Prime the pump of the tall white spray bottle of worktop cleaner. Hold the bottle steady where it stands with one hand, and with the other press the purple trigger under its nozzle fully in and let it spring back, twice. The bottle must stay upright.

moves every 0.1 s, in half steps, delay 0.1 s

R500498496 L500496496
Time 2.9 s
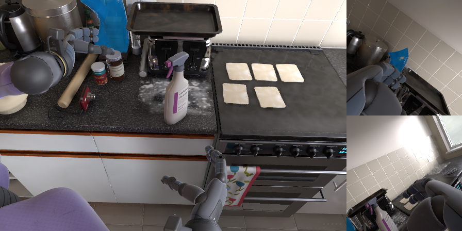C549 R511605309454531584585489551083t517489604i526592607m507592607e571626230 L457587385580528553557493418083t517511604i526408607m507408607e375613361

R501502497 L501502497e505508504
R502514499e503522505 L502514499e514528509
R502530499e504540512 L502530499e521550514
R502542499e506552515 L502542499e524564517
R500550500e506556515 L502550499e522568516
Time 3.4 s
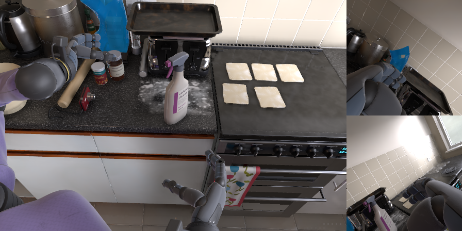C549 R512611309454531584585489551083t517489604i526592607m507592607e572631231 L457593385580528553557492418083t517511604i526408607m507408607e378619363

R499550498500500500500e507554514 L501550497500500500500e516566514
R498546496e507550514 L498544496e515560512
R502542499e507548514 L498540496e518556513
R506544503499500503500e510548511 L501536497e522554516
R511548508497500504500e511552508 L501536497e524556517
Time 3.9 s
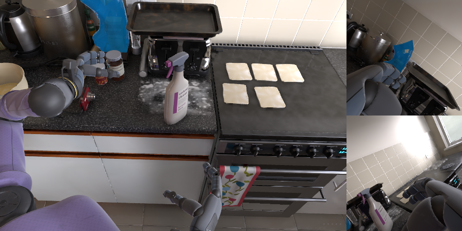C549 R512625310454531583586489551083t517489604i526592607m507592607e574645236 L458606386580528553557492418083t517511604i526408607m507408607e382636366

R511550508496500505500e511554508 L500536496e526558516
R511550508e511554508 L497534495e523554515
R511548508497500504500e511552508 L497532495e516546514
R510538506e511546512 L497526495e514536513
R506520503498500501500e507528510 L495510494e509520509
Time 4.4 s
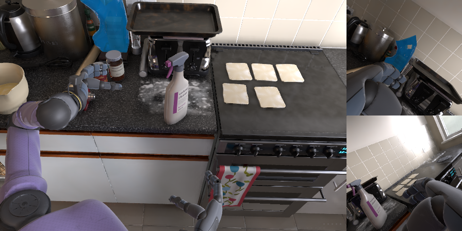C549 R516639313453532582586494551083t517489604i526592607m507592607e576659239 L458617385580528553556492418083t517511604i526408607m507408607e387651370

hold
L497494495
hold
hold
hold
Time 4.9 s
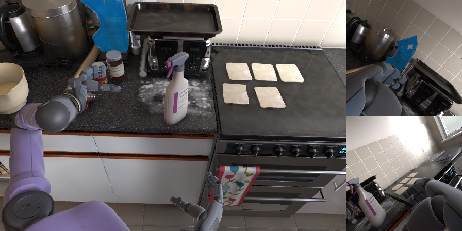C549 R516640314453532582586495551083t517489604i526592607m507592607e577662240 L457617385580528553557492418083t517511604i526408607m507408607e388653371

Lt500502499i500499499m500499499
R498498496 Lt500507497i500493496m500493496
Lt498513493i500486491m500487492
Lt500516489i500485490m500486491
Lt500514489i500485490m500486490
Li500490492m500490492
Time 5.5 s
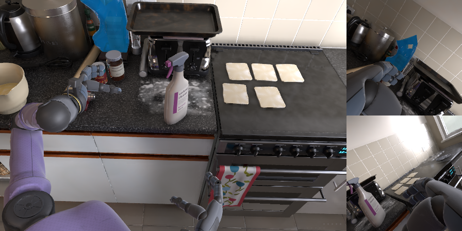C549 R516641314453532582586495551083t517489604i526592607m507592607e577662240 L457617385580528553557492418083t516522599i526397600m507397600e388653371

Lt500504495
hold
hold
R494494514501496497500 L516494501502508504500e498498501
R488490533502492495500 L534492505502518508500e496494500
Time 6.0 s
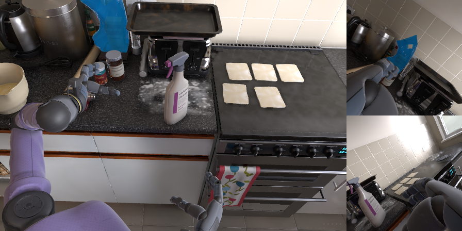C549 R516641314453532582586495551083t517489604i526592607m507592607e577662240 L457617385580528553557492418083t517530590i526387592m507387592e388653371

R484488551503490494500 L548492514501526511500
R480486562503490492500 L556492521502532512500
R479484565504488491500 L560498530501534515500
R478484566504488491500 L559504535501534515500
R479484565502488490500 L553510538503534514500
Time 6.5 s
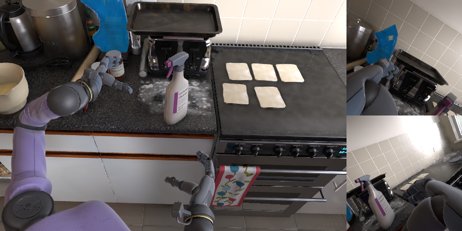C549 R511638329448534578580488559083t517489604i526592607m507592607e573660248 L470617390587537532535498406083t516531590i526387592m507387592e391653372

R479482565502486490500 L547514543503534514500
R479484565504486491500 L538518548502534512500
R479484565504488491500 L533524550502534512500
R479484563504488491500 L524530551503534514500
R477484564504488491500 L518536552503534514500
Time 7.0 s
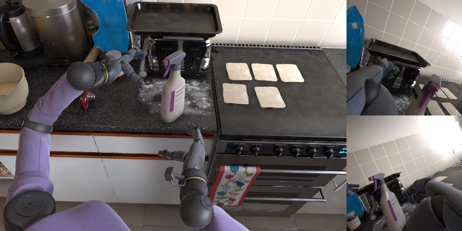C549 R505634347442537572571479567083t517489604i526592607m507592607e567656257 L483622402587549504503502400083t516531590i526387592m507387592e393657373

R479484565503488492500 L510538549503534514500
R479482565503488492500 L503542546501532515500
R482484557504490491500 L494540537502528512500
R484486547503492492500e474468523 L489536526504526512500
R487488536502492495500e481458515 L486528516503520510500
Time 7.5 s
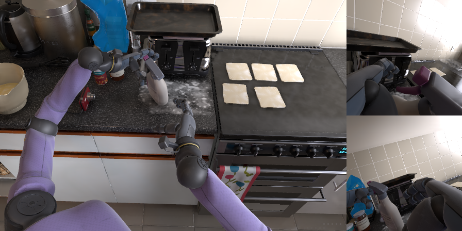C549 R499631366437541566561472574083t517489604i526592607m507592607e558650267 L485634415577560478472501404083t516531590i526387592m507387592e396660374

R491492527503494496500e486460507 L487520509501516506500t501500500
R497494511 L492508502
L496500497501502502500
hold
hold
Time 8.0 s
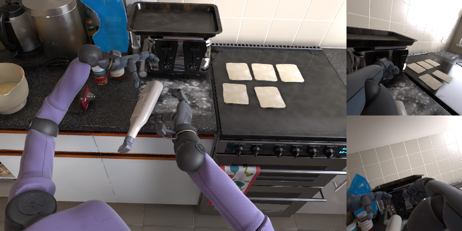C549 R497629372436542564556469577083t517489604i526592607m507592607e555642269 L482640418571564469460500408083t517531590i526387592m507387592e396661374

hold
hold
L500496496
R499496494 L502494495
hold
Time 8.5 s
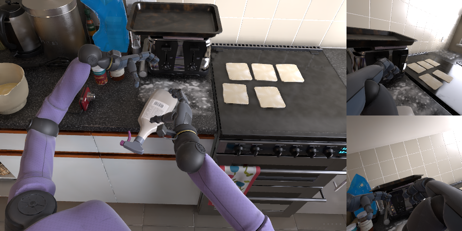C549 R497629372436542564557469576083t517489604i526592607m507592607e555642269 L482639418571564470460500408083t517531590i526387592m507387592e396661374

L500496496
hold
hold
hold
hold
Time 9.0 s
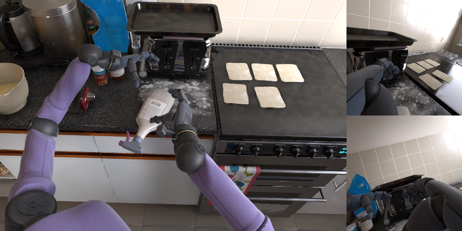C549 R497629372436542564557469576083t517489604i526592607m507592607e555642268 L482639418571564470460500408083t517531590i526387592m507387592e397661374

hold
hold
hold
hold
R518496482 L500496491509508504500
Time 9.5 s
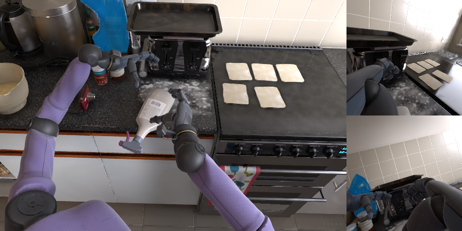C549 R497629372436542564557469576083t517489604i526592607m507592607e555642268 L482639418571564470460500408083t517531590i526387592m507387592e397661374

R536496465500498500500 L499498485518516509500
R556498451500496500500 L501498479525520509500
R564498444499496498500 L500500478528522510500
R569498442499496498500 L500500478528524510500
R567496443500496500500 L499502480526524511500
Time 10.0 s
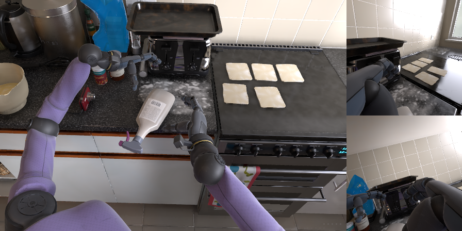C549 R508629363435542563555469577083t517489604i526592607m507592607e565643259 L482640415562574472447512416083t517531590i526387592m507387592e397661374

R563498447500496500500 L499504480526524511500
R553498454500496500500 L501506479528522510500
R540498464 L499506480528522510500
R528498472 L500506482528524510500
R514496484 L500508482527524513500
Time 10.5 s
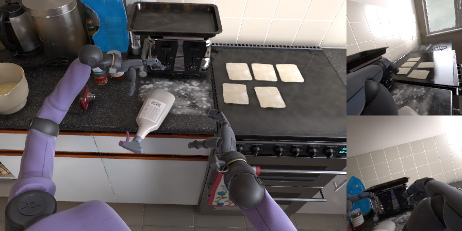C549 R524629350433542561553469579083t517489604i526592607m507592607e576643243 L481642410548586480428525435083t517531590i526387592m507387592e397661374

L500508482527522513500
R501498497 L500508482528522510500
L500510482528524510500
L500510482526524511500
L500510482526524511500
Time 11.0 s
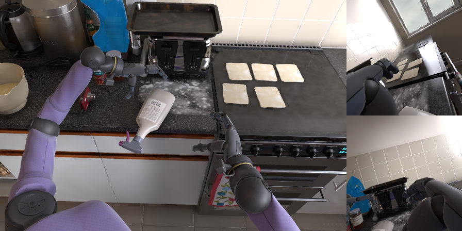C549 R526629349433542561553469579083t517489604i526592607m507592607e577643241 L481646407535594495413530460083t517531590i526387592m507387592e397661374

L501510484528524510500
L499512485528522510500
L499512485528522510500
L499512485526522511500
L501512484526524511500
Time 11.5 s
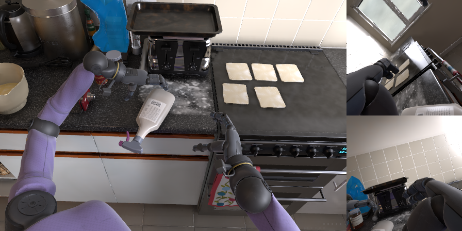C549 R526629349433542561553469579083t517489604i526592607m507592607e577643241 L481650404526596513405527488083t517531590i526387592m507387592e397661374

L499512485528524510500
L499512485528522510500
L499512485526522511500
L499514485526524511500
L499514485526522511500
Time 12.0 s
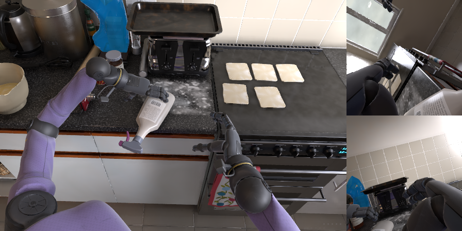C549 R526629349433542561553469579083t517489604i526592607m507592607e577643241 L480654401521593532403516515083t517531590i526387592m507387592e396662373

L500512487525520509500
L499510489522518509500
L499506489517514507500
L498504492512510505500
hold
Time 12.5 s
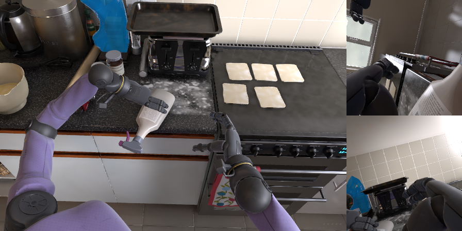C549 R526629349433542561553469579083t517489604i526592607m507592607e577643241 L480658399520586547406502535083t517531590i526387592m507387592e395662373

hold
L501496497500500500500
hold
L501500497
L501520502503500501500
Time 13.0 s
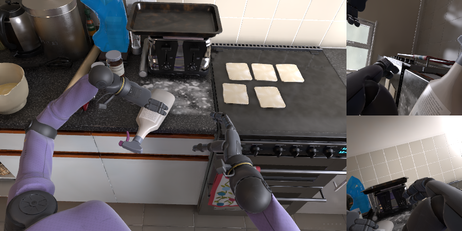C549 R526629349433542561553469579083t517489604i526592607m507592607e577643241 L480658399520585549407500537083t517531590i526387592m507387592e395663373

L503542505504502503500
L505558509505502504500
L506562508505500504500e487514493
L505558506
L503550505t500498503i500506505m500506505
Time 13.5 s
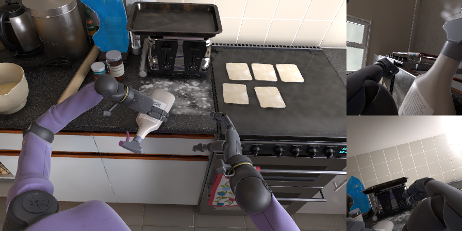C549 R526629349433542561553469579083t517489604i526592607m507592607e577643241 L481670401518584551408497538083t517531590i526387592m507387592e392665371

L500540504t500490509i500512509m500512509
L499526503t500489509i500512509m500512509
L500512500t500491507i500512508m500512508
Lt500494504i500511507m500511507
Lt500505498i500511506m500511506
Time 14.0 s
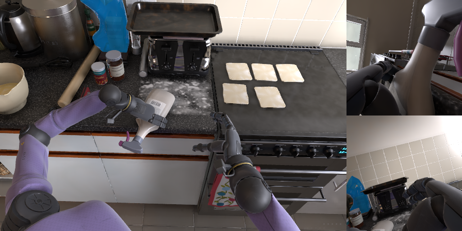C549 R526629349433542561553469579083t517489604i526592607m507592607e577643241 L482680403518584552408496538083t517522598i526399601m507399601e389667370

Lt500509492i500511503m500511503
Lt500500499i500503501m500501500
Lt500483507i500513501m500505500
Lt501468512i500523500m500510501
Lt502466509i500527500m500513501
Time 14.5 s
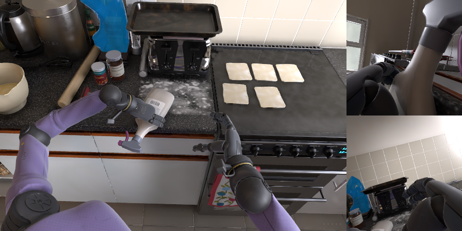C549 R526629349433542561553469579083t517489604i526592607m507592607e577643241 L482680402518584551408496538083t517522598i526409606m507409606e389668370

Lt502469507i500533499m500519502
Lt500462504i500534498m500521501
Lt499459504i500535497m500521501
Lm500520500
Lt497460503m500521500
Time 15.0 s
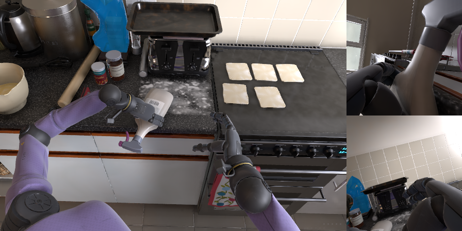C549 R526629349433542561553469579083t517489604i526592607m507592607e577643241 L482680403518584552408496538083t519516602i526412606m507412606e389667370

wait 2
L501492497495500503500i500537496m500524500
L503480496488500504500t496463502i500538496
L508464498480500506500
L510454497475496508500
L517456493473490509500t495466502i500541497m500527501
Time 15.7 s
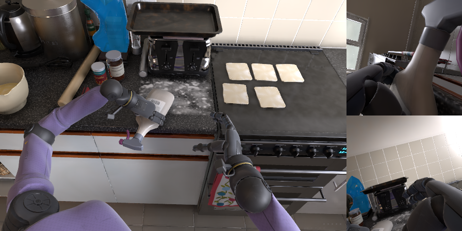C549 R526629349433542561553469579083t517489604i526592607m507592607e577643241 L482677403515589544408497538083t520512604i526408606m507408606e394667372

L524460490475486508500
L529464487477484508500
L532466488477482508500t493466502i500541496
L531468491478480505500
L532470492477480503500
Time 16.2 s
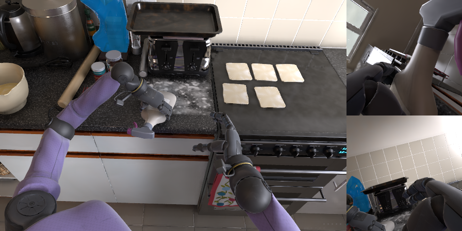C549 R526629349433542561553469579083t517489604i526592607m507592607e577643241 L488668401503598522404497526083t519512604i526408606m507408606e410664376

L532472492479480502500t494467502m501528500
L530474493481480503500
L524478494485484501500
L518484495489488501500t494468502i500542496
L510488497494492501500
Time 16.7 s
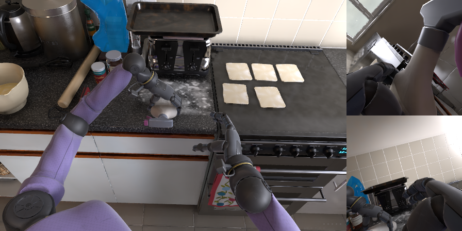C549 R526629349433542561553469579083t517489604i526592607m507592607e577643241 L497662399498600503400498509083t518512604i526408606m507408606e421660377

hold
Lt494469502m501529500
hold
hold
L505490497497496499500t493470502m501529501
L512486498491490500500
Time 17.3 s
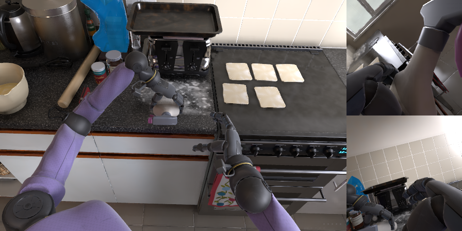C549 R526629349433542561553469579083t517489604i526592607m507592607e577643241 L498661399498600499400498505083t518512604i526408606m507408606e423660377

L521482501484484499500
L527478500481478498500
L528476501481476498500
L526476502481476498500t495470502i500543495m501529500
L522480504480476497500
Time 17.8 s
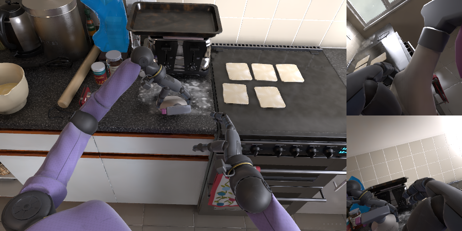C549 R526629349433542561553469579083t517489604i526592607m507592607e577643241 L504657400500598482401498487083t517512603i526408606m507408606e429657377

L519480506479476495500
L517482507479476495500
L516482505481478494500
L513482507482478491500t496470503i500544496m501528501
L509484509482476491500
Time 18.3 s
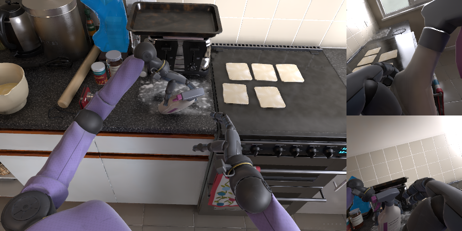C549 R526629349433542561553469579083t517489604i526592607m507592607e577643241 L510653402511593465406498466083t517512603i526408606m507408606e434655376

L507486510480476492500
L505486509479478490500m501530501
L502488508480478488500
R495498498 L498490510482478487500
R480498510 L494490510482478487500t497469503i500542495m501528500
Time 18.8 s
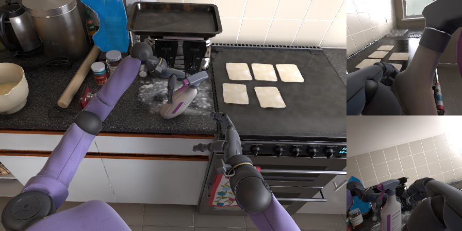C549 R526629349433542561553469579083t517489604i526592607m507592607e577643241 L512650405529583452416498446083t517514603i526410606m507410606e433657376

R465498525e482494534 L491492509482478487500
R450496539500498500500 L489494510483480484500e476520501
R439496547 L487496509482482482500e470524500
R432496551 L482498509481482481500
R434498550 L480498510483484480500
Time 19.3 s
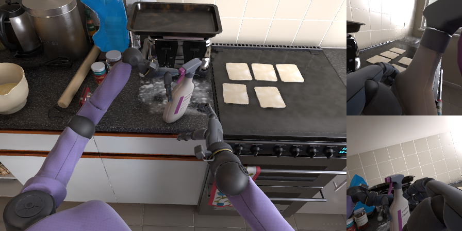C549 R514629359432543560552469580083t517489604i526592607m507592607e571641252 L510650408550568446427499431083t517514603i526410606m507409606e426663376

R443496546 L481498507485488483500
R452496538 L483500507488494486500
R462496527 L490504503494498492500
R472498519 L496506500496498497500t498468503m500527500
R484498508 L498502496
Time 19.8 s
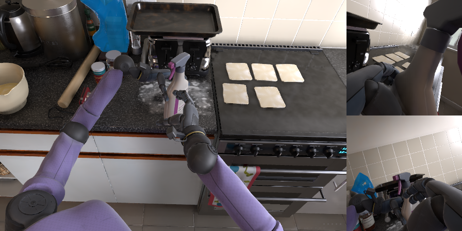C549 R500629370433543560552469580083t517489604i526592607m507592607e559641265 L507651411562555444433500426083t517514603i526410606m507409606e419670375

hold
hold
hold
hold
R474498529e466474522
R452500559e434452539
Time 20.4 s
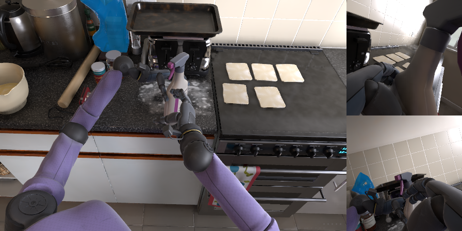C549 R499629372433542560552469580083t517489604i526592607m507592607e557641267 L507651411563554444433500425083t517514603i526409606m507409606e419671375

R448500561502498499500e428448535 L499498498
R466500547e438464528
R498498539500500500500e453486522
R521500536e466504517 L502498495
R532508531e476510515 L500498491500500500500
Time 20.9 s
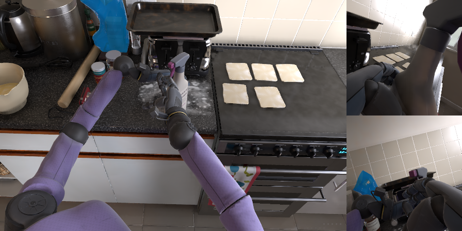C549 R491630387432543560551469580083t517489604i526592607m507592607e541631275 L507651411563554444433500425083t518514603i526410606m507409606e419671375

R528514524e480510510 L498500488502502499500m500528500
R524516517e485512510 L500500487502502499500
R522512511m500504499e487510509
R515504503m500506499
Ri500505499
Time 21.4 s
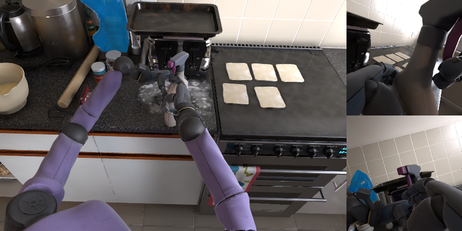C549 R497633394432542560551469580083t517489604i526587607m507587607e536633278 L507651411563554444434500425083t520513603i526409606m507409606e418671375

Ri500506499m500508498
Ri500507498
R503502494i500508498m500509498
R492494484i500509498m500510497 L500498491
R481484472i500509498m500510497 L499498494t493468502m501529500
R471478461i500508498m500509497 L500498496
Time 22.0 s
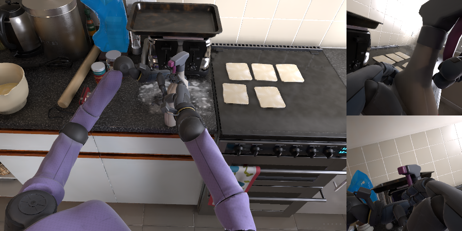C549 R496633393432542560551468580083t517489604i526590607m507590607e536632277 L507651411563554444433500425083t520513603i526409606m507409606e419671375

R470478459m500509497 L500498496501500502500
R474482468i500503499m500506498
Ri500497501m500501500 L501498497502500499500
R507502505m500496501
R521504518i500495502m500495502 L499498498
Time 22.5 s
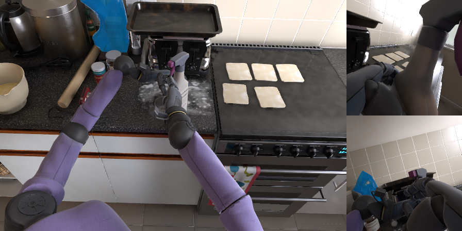C549 R490629386432543560551469580083t517489604i526597605m507597605e540630275 L507651411562554443433499426083t519513603i526409606m507409606e419670375

R524508521i500496501m500496501 L499498494502500499500
R526514520 L499498489504500498500
R527516517e488520511 L501500488
R522510511m500504499e490524512
R513506504i500505499m500505499
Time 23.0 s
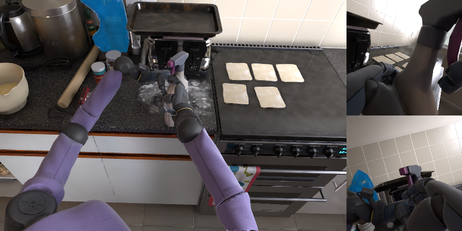C549 R496632393432542559551469580083t517489604i526588607m507588607e537632277 L507651411563554444433500425083t519513603i526409606m507409606e418671375

Rm500506499 Lt493468502m501529500
Ri500507498m500507498 L499498489
Rm500508498
R503502494i500508498m500509498
R493494483i500509498m500509498 L500498491
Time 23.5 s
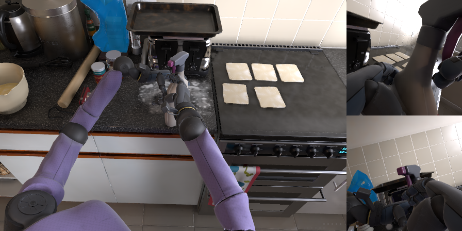C549 R497633394432542560550468580083t517489604i526588607m507588607e536633278 L507651411563554444433500425083t519513604i526409606m507408606e419671375

R481484472i500509498m500509498 L501498493
R468478460i500508498m500509498 L500498496503500501500
R468478451i500508498 L500498496t494476503i501533499m501521501
R486478438i500502499m500506498 L501500497502500499500t498492502i500511501m501507501
R512484428i500496501m500499500 L499498498t501501500i500499500m500499500
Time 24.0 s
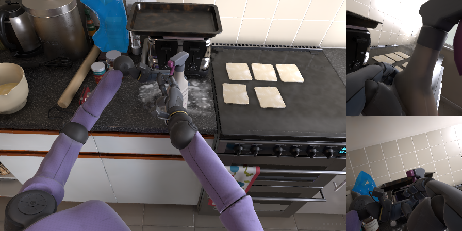C549 R491629385432543560551469580083t517489604i526597605m507597605e541631275 L507651411562554444433499426083t519513603i526409606m507408606e419670375

R529486426m500495501e567490452 Lt501503499i500497499m500497499
R533486429m500495501e560486451 L497498499t500504498i500496498m500496498
R536484430i500497501e556488448 Lt499509495i500484490m500488493
R536484434e550490449 L494494501t500518486i500480486m500482487
R534488444 L479492516t496514488i500484489
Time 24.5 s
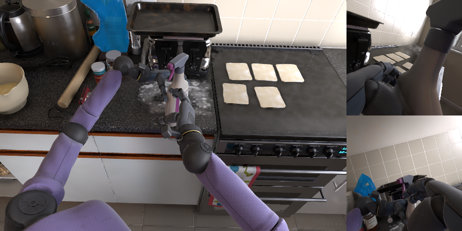C549 R500626365432542560551469580083t517489604i526593606m507593606e560629260 L506652412562554444433500426083t519524598i526395599m507395599e418671375

R525490458 L458486531t496507492m500492493
R512492476 L438478546t497502497
R503496489 L426472557t500501498i500499499
L423464560
L428456557t500500499
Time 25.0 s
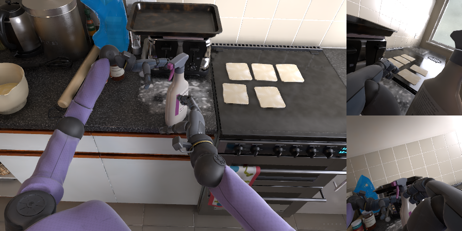C549 R504624360432543560551469580083t517489604i526592606m507592606e564628255 L491647424563554444433500426083t516531591i526387592m507387592e416665376

L443452543501500502500t501500500
L462456527
L481472512
hold
hold
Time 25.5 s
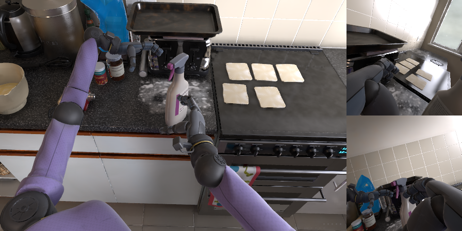C549 R504625360432543560551469580083t517489604i526592606m507592606e565628255 L480638433562554443433500426083t517531590i526387592m507387592e419649377

hold
L499496494
hold
hold
hold
hold
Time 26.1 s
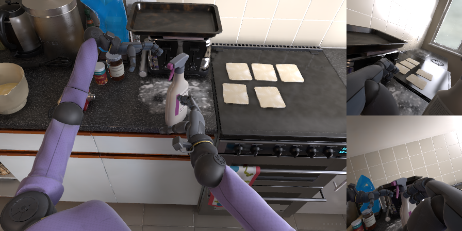C549 R504625360432543560551469580083t517489604i526592606m507592606e565628255 L480638433562554444433500426083t517531590i526387592m507387592e419649377

hold
hold
hold
hold
hold
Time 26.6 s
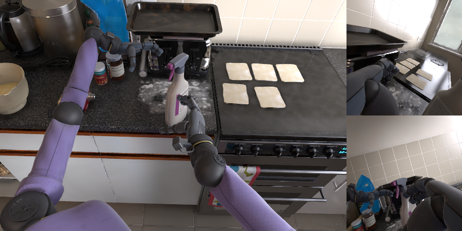C549 R504625360432543560551469580083t517489604i526592606m507592606e565628255 L480638433562554444433500426083t517531590i526387592m507387592e419649377

done
